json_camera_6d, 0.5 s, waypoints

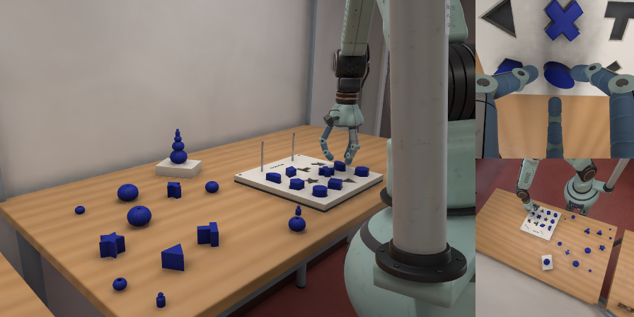R 290 -6 1088, -1 96 29, -30 -28 91, 44, tips 0 -30 146, 26 14 146, -26 15 146. Base. Camera 365, 0 -96 -29
{"arm": {"position": [0.290, -0.006, 1.088], "rotation": [-0.955, 0.079, -0.287, -0.297, -0.276, 0.914], "gripper": 0.044, "thumb": [0.000, -0.030, 0.146], "index": [0.026, 0.014, 0.146], "middle": [-0.026, 0.015, 0.146]}, "base": [0.000, 0.000, 0.000]}

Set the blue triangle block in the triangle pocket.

{"arm": {"position": [0.236, -0.053, 1.009], "rotation": [-0.973, 0.059, -0.221, -0.229, -0.279, 0.932], "gripper": 0.045, "thumb": [0.000, -0.030, 0.147], "index": [0.027, 0.015, 0.147], "middle": [-0.027, 0.016, 0.146]}, "base": [0.000, 0.000, 0.000]}
